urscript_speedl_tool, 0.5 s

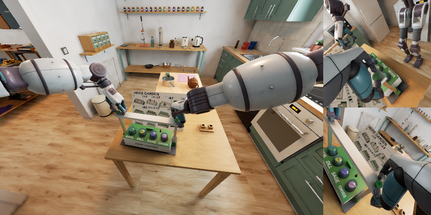R 86 457 414, 2 100 0, -30 1 95, 16, tips 24 33 133, 25 84 135, 9 55 92. L -263 457 484, -2 100 0, -87 -1 49, 16, tips 25 -33 133, 26 -84 135, 9 -54 93. Base. Camera 713, 0 65 76, 100 0 0

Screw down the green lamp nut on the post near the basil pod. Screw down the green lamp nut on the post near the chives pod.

speedl(in_tool([0.003, 0.002, 0.001, 0.00, 0.01, -0.91]), a=5) # right
rq_move(220) # right
set_thumb([0.000, 0.000, 0.000]) # right
set_index([0.000, 0.000, 0.000]) # right
set_middle([0.000, 0.000, 0.000]) # right
speedl(in_tool([-0.001, 0.002, -0.001, 0.01, 0.00, -0.92]), a=5) # left
rq_move(221) # left
set_thumb([0.000, 0.000, 0.000]) # left
set_index([0.000, 0.000, 0.000]) # left
set_middle([0.000, 0.000, 0.000]) # left
set_base([0.000, 0.000, 0.000])
